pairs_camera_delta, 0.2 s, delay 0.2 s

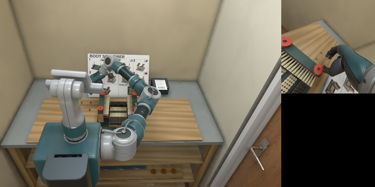R -277 -13 1291, -7 77 64, -97 10 -23, 36, tips 16 24 124, 24 74 125, 6 74 126, -10 40 66, -22 39 60. Base. Camera 996, 7 -76 -64

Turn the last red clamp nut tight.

position x=+19 y=-5 z=+5 rotation rx=+0.3 ry=-0.1 rz=+0.1 grip=+4 thumb thumb_x=-2 thumb_y=-4 thumb_z=+0 index index_x=+0 index_y=+1 index_z=+0 ring ring_x=+0 ring_y=+0 ring_z=+0 little little_x=+0 little_y=+0 little_z=+0 | base forward=+0 left=+0 turn_left=-0.1
